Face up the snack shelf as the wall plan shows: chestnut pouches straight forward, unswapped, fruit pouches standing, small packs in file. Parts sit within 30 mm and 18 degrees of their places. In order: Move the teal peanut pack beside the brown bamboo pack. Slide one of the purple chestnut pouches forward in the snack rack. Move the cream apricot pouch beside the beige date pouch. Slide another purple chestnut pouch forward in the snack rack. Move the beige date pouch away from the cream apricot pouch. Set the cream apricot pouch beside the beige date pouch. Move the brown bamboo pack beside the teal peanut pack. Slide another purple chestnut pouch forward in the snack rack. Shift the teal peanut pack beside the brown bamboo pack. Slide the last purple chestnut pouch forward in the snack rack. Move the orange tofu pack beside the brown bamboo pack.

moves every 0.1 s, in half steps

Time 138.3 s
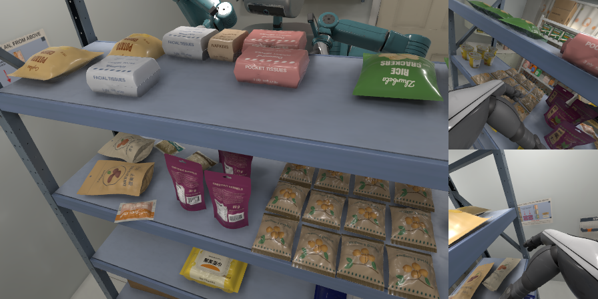C537 R455598515463559428411500546096t515488623i521606624m504606625e451554589 L554608479420549464450479584096t515512623i521394624m504394625e645601497

hold
R500494500 L500494500
R499482502e499482502 L499482502e494496494
R499466502e500464500 L499464502e490486492
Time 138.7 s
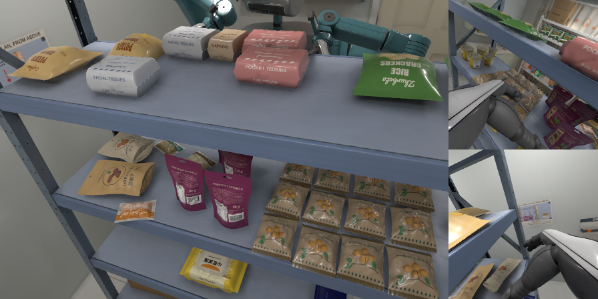C537 R455595515463559428411500546096t515488623i521606624m504606625e451553590 L554606479420549465450479584096t515512623i521394624m504394625e645600497

R499452502e500454500 L499452502e489476494
R502444501e501456504 L502446501e491468497
R500450500e499458502 L501450498e494468500
R500460500e501456498 L501458498e496468501
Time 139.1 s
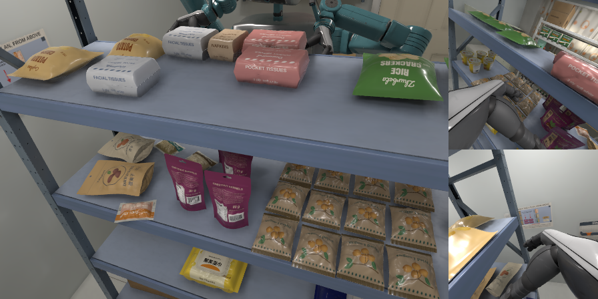C537 R455585516463559428411500546096t515488623i521606624m504606625e451543590 L555595479420549465450479584096t515512623i521394624m504394625e643594496

R501460498e501456498 L498460499e496468499
R501458498e501456498 L498460499e496468499
R501466498e499456496 L500468500e498474499
Re500468494 L500482500e498486499
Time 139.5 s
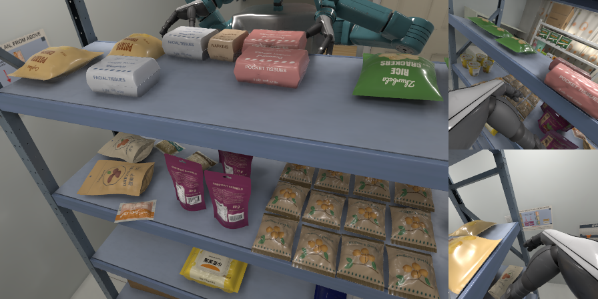C537 R455578515463559428411500546096t515488623i521606624m504606625e451534590 L554588479420549465450479584096t515512623i521394624m504394625e642588496

L501496498e501500498
R498500499
hold
L499498502
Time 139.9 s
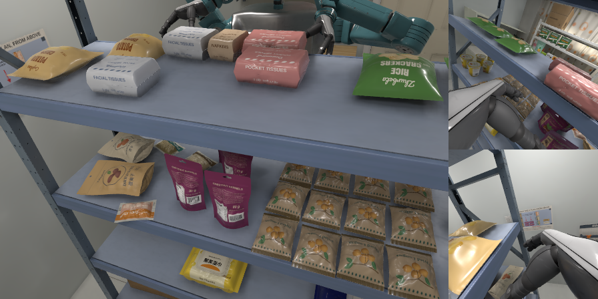C537 R455577515463559428411500546096t515488623i521606624m504606625e451533589 L554588478420549465450479584096t515512623i521394624m504394625e642588496

hold
R500508500501500496500t500504501i500496501m500496500 L503506497504498501500t500496501i500504501m500504500
R497526495505498485500t500510501i500490501m500490500e464518482 L509526486513494504500t500490501i500510501m500510500e516502508
R494550492511496472500t500511501i500487501m500488500e437536473 L514550477527488507500t500492501i500512501m500512500e525510513
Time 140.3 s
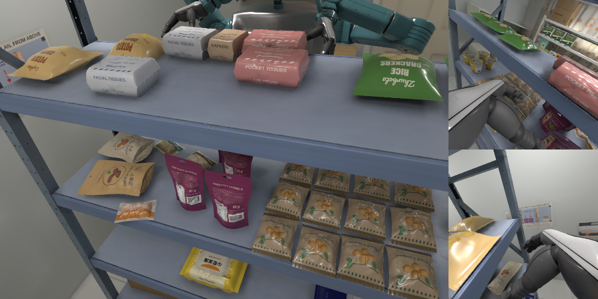C537 R455581515468563430411505545088t515495624i521597626m504599625e448534588 L556591477420549465448473581088t515505624i521403626m504401625e643588496

R495576490516492459500t500513500i500488500m500488500e426552475 L518576470541482509500t500494500i500505500m500505500e528530511
R501594490518490447500t500512500i500489500m500488500e430558487 L523596468551480513500t500495500i500503500m500505500
R511600491520490441500t500512500i500489500m500488500e433562492 L527610475557478513500t500493501i500503500m500502500
R523598495518490439500t500513500i500489500m500488500 L529614489559478513500t500499500i500500499m500501500
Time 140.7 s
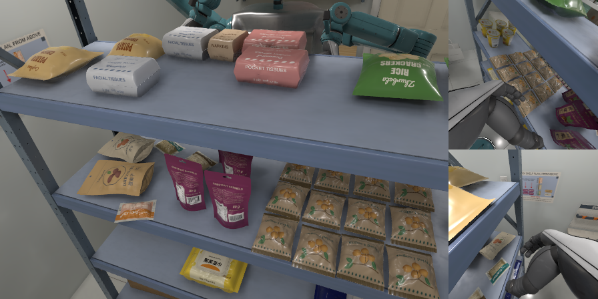C537 R458601513500578438415533541058t515510624i521583626m504584625e434546584 L561612472420554473441442556076t515498625i521408626m504407625e649597499

R534594499516490438500t500506500i500494500 L525614500561480514500t500495500i500502500m500502500
R542586501513490437500t500507499i500496499m500498499 L522610509560480516500t500488500i500507501m500505500
R548578501511492436500t500499500i500499500m500499500 L518604521562482516500t500501500i500500501m500501500
R556570504511494436500t500503500i500496500m500496500 L513596530561482518500i500498500
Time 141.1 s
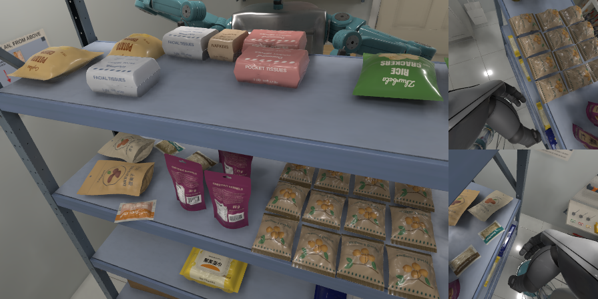C537 R468619514540574447435564541047t515516624i521577625m504579625e421563582 L565635475416553486445418516069t515494625i521410626m504409625e655609505

R562558504509496435500t500508500i500494500m500497500 L509586537559482520500
R564548504507498435500t500501500i500499500m500499500 L505574542558482521500
R565538502507500435500t500504500i500497500m500498500 L502560545557484525500
R565528501505500434500t500498500i500501500 L498546544556484527500
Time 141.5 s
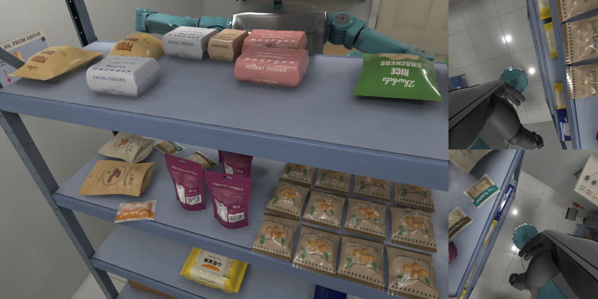C537 R483628514571551451471584545039t515521624i521573625m504575625e414582582 L565649484409542495461412473075t515498625i521408626m504408625e660617512

R566516499502504435500 L497534541556482529500
R564508498502506435500 L494520538555480531500
R558500496502508435500 L492506531552478534500
R553492492504512436500 L492496525549478535500
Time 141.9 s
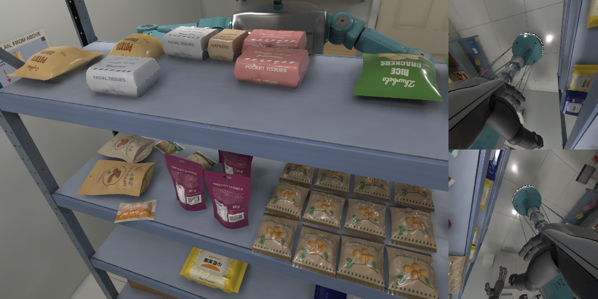C537 R495628514584519449509588547040t515519624i521574625m504574625e412599585 L563652491403524494484421440075t515498625i521408626m504408625e664622519

R546484488504514436500e504546512 L493486515549476537500
R539480484504516438500e504542512 L496476507547474537500
R532476479504520438500e509558511 L501468498547474537500
R525474477504522438500e517582512 L504462489546474539500
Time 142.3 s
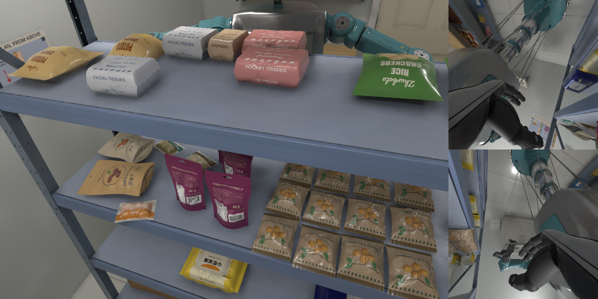C537 R504622510577484439552572546040t515519624i521574625m504574625e413609588 L562646492402502481515447417075t515498625i521408626m504408625e668625526

R515474473506524439500e526598517 L509456480544472538500
R506476470509526440500e535606520 L514454471544470538500
R498478468511528442500e546606521 L520454465544470540500
R492480468513528443500 L527454458544470540500
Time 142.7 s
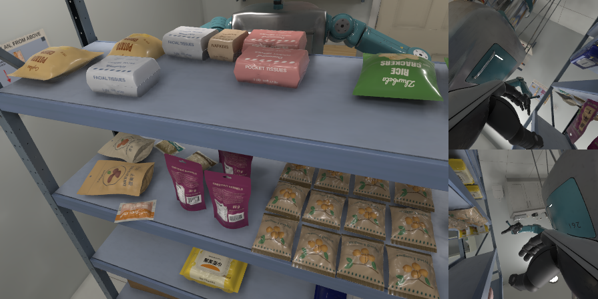C537 R504616504551459424585539536040t515519624i521574625m504574625e420631591 L566636486410486458544484412075t515498625i521408626m504408625e670627532

R486486466515528444500 L533454450544470540500
R480494464516530444500 L539456446544470540500
R475500462520530446500 L547460442544470540500
R470508463524530447500 L554464440544470538500
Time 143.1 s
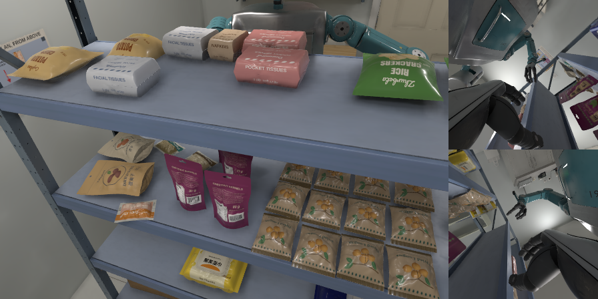C537 R498614494511457411598493516040t515519624i521574625m504574625e434650596 L576626472429481432562531428075t515498625i521408626m504408625e672629538

R470518465526528447500 L558470439544470538500
R472526465527528450500 L563476439546470539500e497524533
R473536466532526449500 L567484438546472539500e496528532
R477544467535524451500 L569492439546472539500e494526530
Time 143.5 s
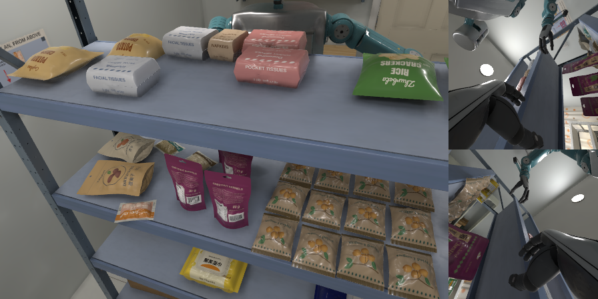C537 R491621487481479404589456491040t515519624i521574625m504574625e451662599 L590622458449491414561567457075t515498625i521408626m504408625e672632544

R482552471537520451500 L570500441548474539500
R488556473539518452500 L571506446548476539500
R498564474543514453500 L569514451548478539500
R509566478545510454500 L567522457550478540500
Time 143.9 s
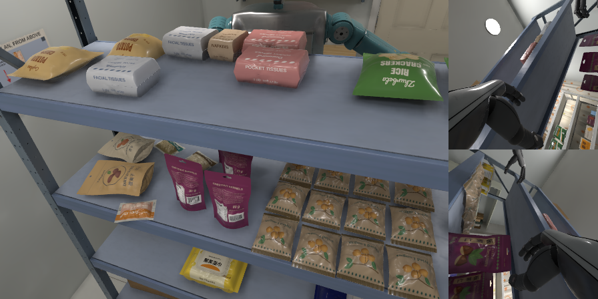C537 R489635481468517407568435465040t515519624i521574625m504574625e464668598 L606625447464511407542590495075t515498625i521408626m504408625e671637550

R521568482547504454500 L563530462551482538500
R530566487549500455500 L557534468551484538500
R541564490550494458500 L549538472553486539500
R547558497549488459500 L540542480553490539500
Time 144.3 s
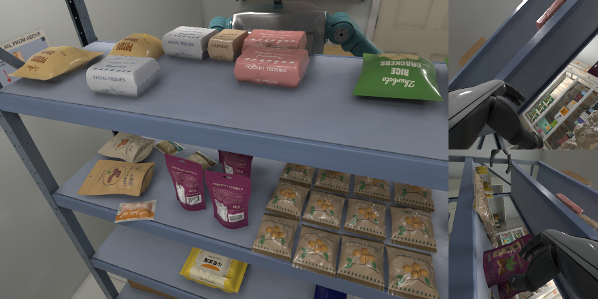C537 R495649479478552417549433445040t515519624i521574625m504574625e469670592 L616633441468533411518594529075t515498625i521408626m504408625e664647555

R552552503550482464500 L530544491553496539500
R552542507551476468500 L522546499553498539500
R546530513551470473500 L511546506554502539500
R531518521552466477500 L500544513555506537500
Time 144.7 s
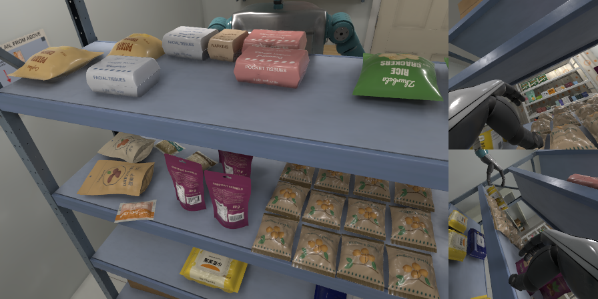C537 R508660482509583445546448428040t515519624i521574625m504574625e463670581 L620644441453556431491574566075t515498625i521408626m504408625e648661557

R504502527551466485500 L488538523553510537500
R473484531546468496500 L479530533551514536500
R439464532539472504500e413440444 L469522542551518536500
R421454528532480511500 L460514550549524535500
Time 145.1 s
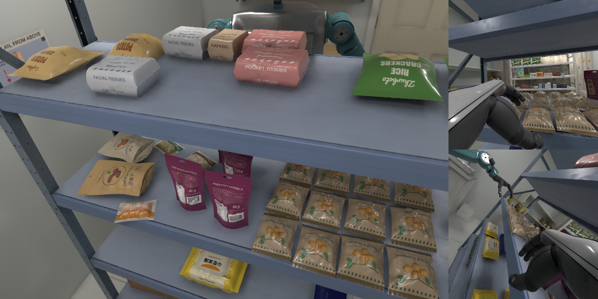C537 R501656490518595476561470426040t515519624i521574625m504574625e447660568 L614650450431561460484541590075t515498625i521408626m504408625e649661557

R426456520522488511500 L455502559547530535500
R448468512512496508500 L454492567544534533500
R473484506 L457480572540538530500
R491494501501500503500 L460474571534538526500
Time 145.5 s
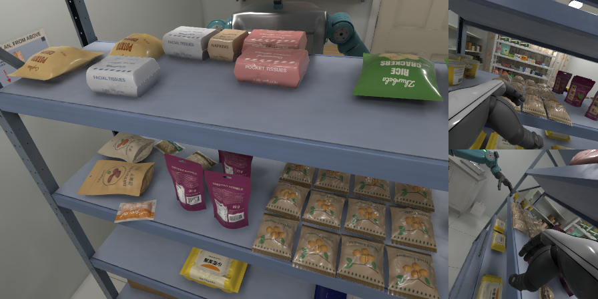C537 R492651493514598484564479426040t515519624i521574625m504574625e437652565 L604647465413549497502509600075t515498625i521408626m504408625e654657557

L470474559525532521500
L480482542516522514500
L491490522508512507500
hold
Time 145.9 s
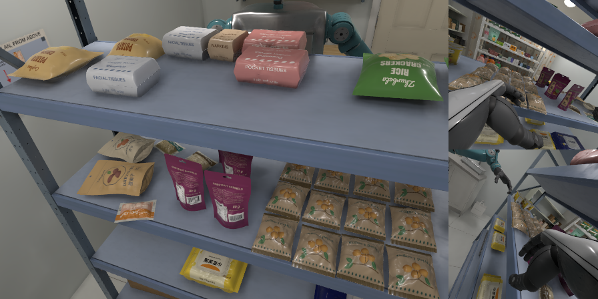C537 R491651492513598484565479426040t515519624i521574625m504574625e437652564 L600644474410541514515500599075t515498625i521408626m504408625e656655557

hold
hold
hold
hold
B503494494
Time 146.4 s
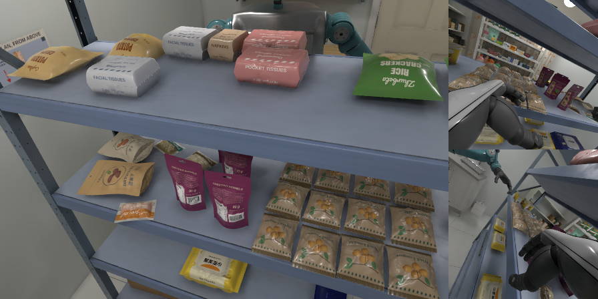C537 R491651492513598484564479426040t515519624i521574625m504574625e437652564 L600644473410541514515500599075t515498625i521408626m504408625e656655556

B508481483
B514467469
B518456459
B521451455
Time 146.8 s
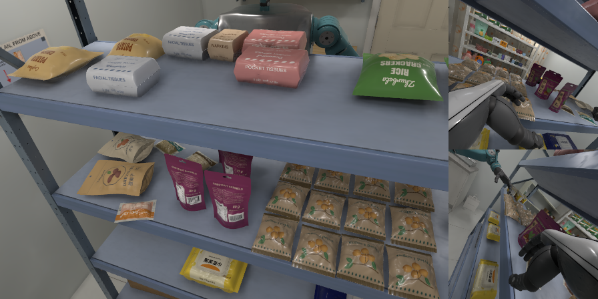C537 R466651495512598483557479420040t515519624i521574625m504574625e423652570 L573644465412541523525500597075t515498625i521408626m504408625e641655544

B520452456
B517458461
B513469471
B507484485
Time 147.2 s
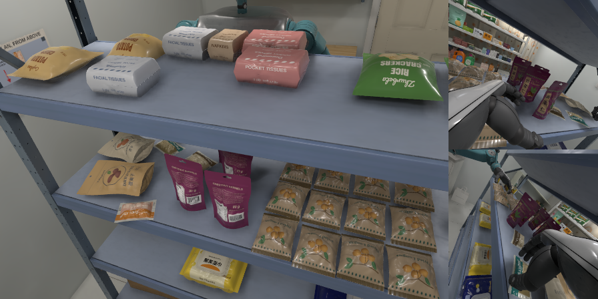C537 R440651500510598482548479415040t515519624i521574625m504574625e403652581 L542644459415541532535500594075t515498625i521408626m504408625e617655529

hold
hold
hold
hold
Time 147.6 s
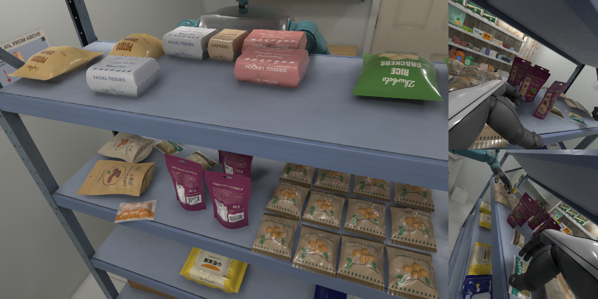C537 R442651500510598482548479415040t515519624i521574625m504574625e403652581 L544644459414541532535500594075t515498625i521408626m504408625e616655529

hold
L498500499
hold
hold
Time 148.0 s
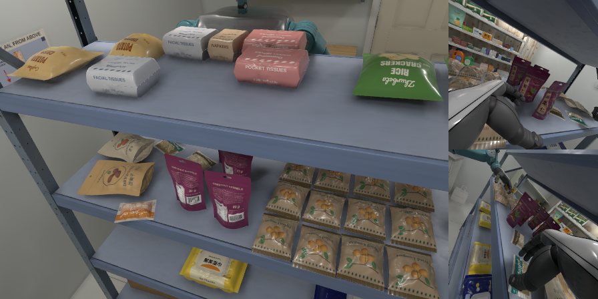C537 R441651500510598482548479415040t515519624i521574625m504574625e403652581 L544644459414541532535500594075t515498625i521408626m504408625e615655528

hold
L496500499
R497504489500496500500 L487504496500496500500
R494508475502490501500 L470510490499492497500
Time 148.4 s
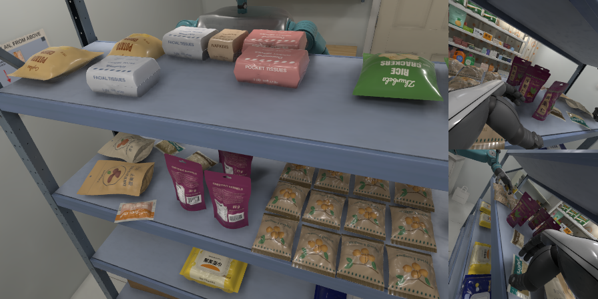C537 R440652499510598482550480416040t515519624i521574625m504574625e402652581 L542645458414541530533500594075t515498625i521408626m504408625e615655528

R484514454502484501500 L445516482499486496500
R476518439502478501500 L422522474498480493500
R476520433502474501500 L413524471498478493500
R478518434501476503500 L415522472497478495500
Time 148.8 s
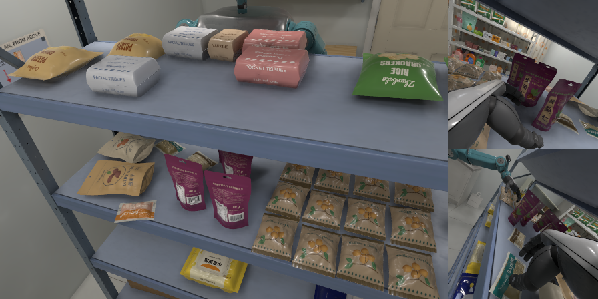C537 R436655486512598486563482425040t515519624i521574625m504574625e402650571 L526649452413545519521499598075t515498625i521408626m504408625e609658524

R484514448501482503500 L434516478497482495500
R489510465500488500500 L454512485499488497500
R495506484500494500500 L479506493499492497500
hold
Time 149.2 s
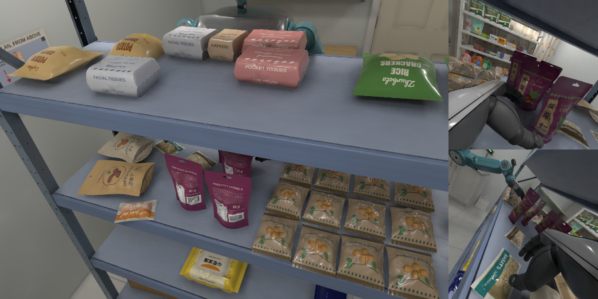C537 R434657480513598488569482430040t515519624i521574625m504574625e403647563 L518651449413547512513500599075t515498625i521408626m504408625e601662521

L499500502500500500500
hold
hold
R500506500503502503500 L492504499
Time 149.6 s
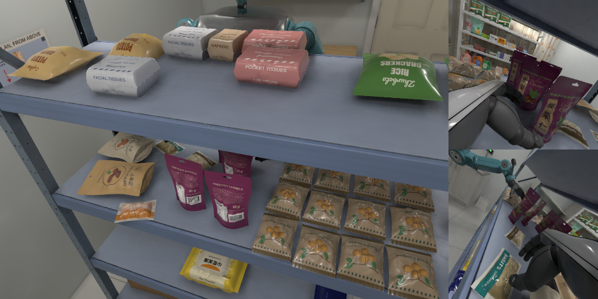C537 R434657480512598488569483429040t515519624i521574625m504574625e403647563 L518652449413547512513500599075t515498625i521408626m504408625e601662521

R502514501508504509500 L483508501501502503500
R506526500515506513500 L471516505501502504500
R508532501516506514500 L460522506500504506500
R506532500513504513500 L451522507500504506500
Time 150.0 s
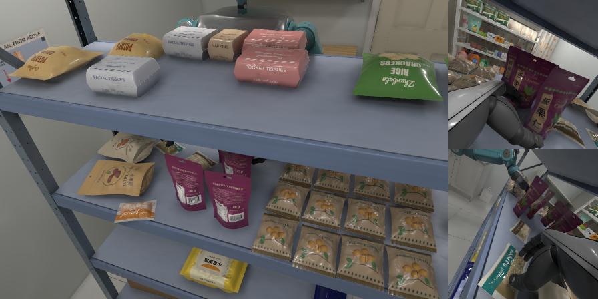C537 R435662480504600496567494426040t515519624i521574625m504574625e404647561 L512654450411545513515500599075t515498625i521408626m504408625e597664522

R504530501508504509500 L447518508502502507500t500499500i500501500m500503500
R502522501505508504500 L451514509t500493500i500507500m500508500e458518507
R503516499502512501500 L458510507501500503500t500490500i500511500m500512500e462514506
R504512495500522500500 L468506506499500502500t500490500i500511500m500512500e472510503
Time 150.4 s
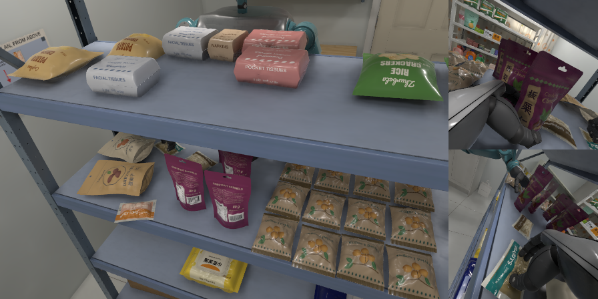C537 R435666480500600499562499421039t515520624i521573625m504574625e405648560 L501657452410541515516500599059t515491625i521417626m504418625e589667522

R507508492500534500500 L478504503t500490500i500511500m500512500
R509506491502542501500 L487502502t500491500i500505500m500505500
R511506491502546501500i500503501m500501501 Lt500492500i500506500m500505500
R512506489500548500500e528524499 Lt500499499i500504499
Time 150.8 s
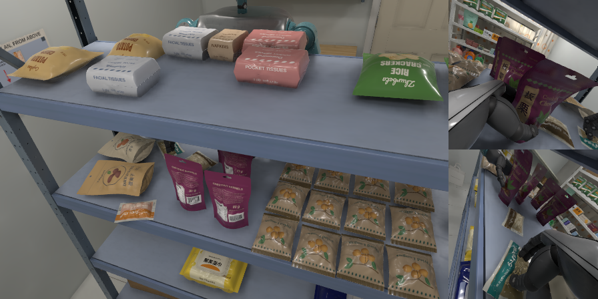C537 R437666478500600500535500406039t514519624i521572625m504574625e407650561 L499658452410541514516500599040t515481625i521425626m504426625e586668523

R512506489500550500500i500504501 Lt500496499i500507499m500505499
R512506489501550498500 Lt500495499i500507499m500505499
R512506489500548500500t502501501i500504500
R512506489500548500500i500505500 Li500504500m500503500
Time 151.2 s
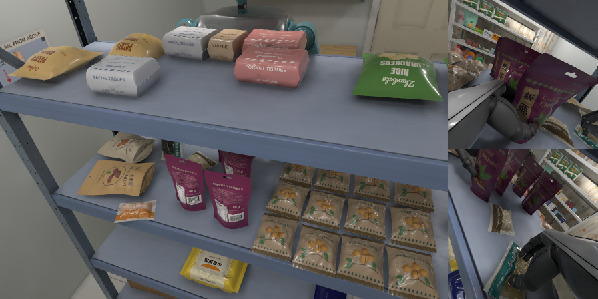C537 R439666477500600500505500400039t514519624i521573625m504574626e413654558 L499658452410541514516500599033t515479624i521431625m504430625e586668523

R512506489500548500500 Lt500497500i500503500m500503500
R512506489500548500500m500501500 Lt500498500
R510506489500544500500
R509506492500534500500t503499500 Lm500502500
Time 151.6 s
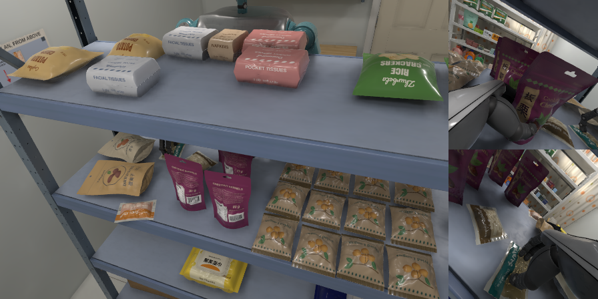C537 R441666474500600499469499405039t514520625i521574625m504575626e421657554 L499658452410541514516500599031t515478624i521433625m504432625e586668523

R506506496502522501500i501504501 Lt500497500i500502500m500503500
R503506497502512501500 Lt500495499i500504499
Rt502498500m500499500 Lt500494499m500504499
Rt502498500 Lt500494499i500504499
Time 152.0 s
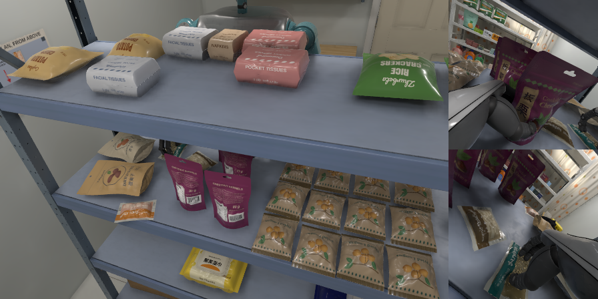C537 R442666474500600500462500407040t515520624i522574626m504575626e423657552 L499658452410541514516500599026t515476624i521435625m504434625e587668523

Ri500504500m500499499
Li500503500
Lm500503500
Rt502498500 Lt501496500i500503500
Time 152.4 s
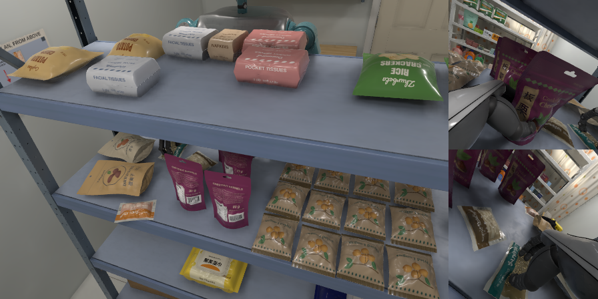C537 R442666474500600500462500407040t515520624i521574625m504575625e423657552 L499658452410541514516500599024t515475624i521437625m504435625e587668523

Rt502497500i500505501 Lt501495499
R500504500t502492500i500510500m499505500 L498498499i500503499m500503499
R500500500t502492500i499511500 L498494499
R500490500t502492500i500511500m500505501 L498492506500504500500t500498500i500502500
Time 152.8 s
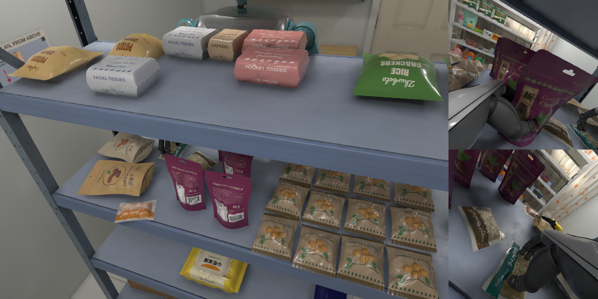C537 R442666474500600500462500407048t516516624i521581625m503578625e423657552 L498657453410541515516500599021t515473624i521438625m504437625e586668523

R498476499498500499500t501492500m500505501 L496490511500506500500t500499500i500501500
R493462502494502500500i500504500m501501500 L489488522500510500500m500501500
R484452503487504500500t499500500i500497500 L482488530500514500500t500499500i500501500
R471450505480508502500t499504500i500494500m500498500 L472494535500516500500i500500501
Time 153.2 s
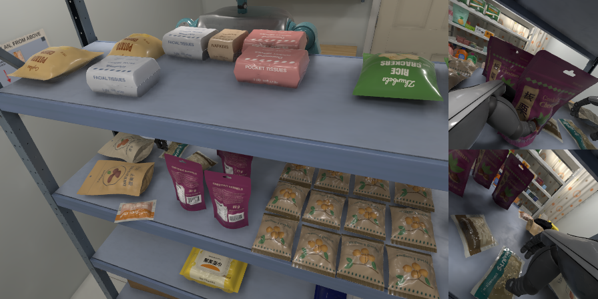C537 R440658474500600493460494408057t516511624i521584625m504580625e422655550 L496655458411541522524500597022t515475624i521438625m504437625e587668521

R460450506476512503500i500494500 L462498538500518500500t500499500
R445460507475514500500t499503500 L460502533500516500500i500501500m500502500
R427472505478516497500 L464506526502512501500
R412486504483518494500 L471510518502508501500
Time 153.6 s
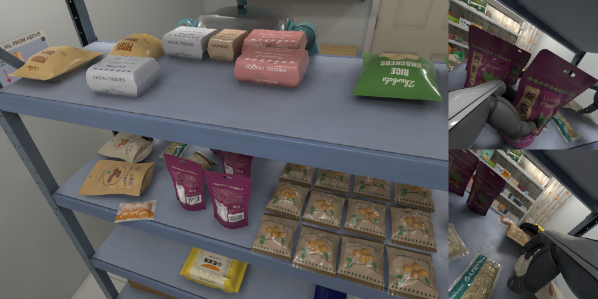C537 R427650474499597477451479415050t515514624i521580625m504579625e417656556 L488656464414541531534500594022t515475624i521438626m504438626e584668520

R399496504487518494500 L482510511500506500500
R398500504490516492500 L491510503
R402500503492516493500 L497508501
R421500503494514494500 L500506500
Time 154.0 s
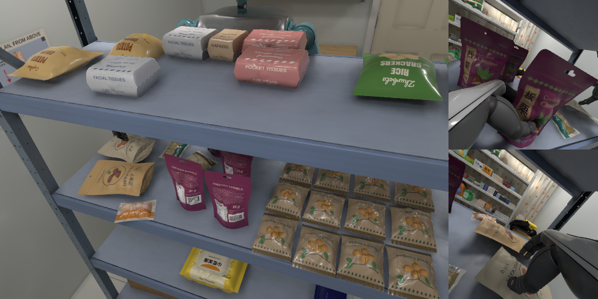C537 R406650475501596470440477423050t515514624i521580625m504579625e411655564 L486657465415541533536500593022t515475624i521438626m504438626e583668520

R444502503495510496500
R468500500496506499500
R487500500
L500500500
